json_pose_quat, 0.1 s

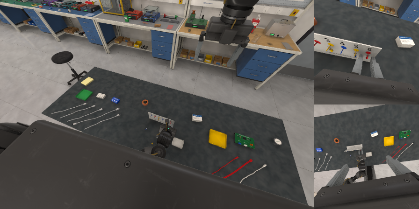R 521 -80 573, 0 0 -100, 0 -100 0, 110. L 445 14 64, 76 -7 -64, -9 -100 0, 22. Camera 118 20 806, 53 16 -83, 28 -96 0
{"right": {"position": [0.521, -0.080, 0.573], "rotation": [0.000, 1.000, 0.000, 0.000], "gripper": 0.110}, "left": {"position": [0.445, 0.014, 0.064], "rotation": [0.017, 0.905, -0.041, 0.423], "gripper": 0.022}}

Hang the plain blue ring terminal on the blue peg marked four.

{"left": {"position": [0.435, 0.015, 0.066], "rotation": [0.018, 0.905, -0.042, 0.422]}}
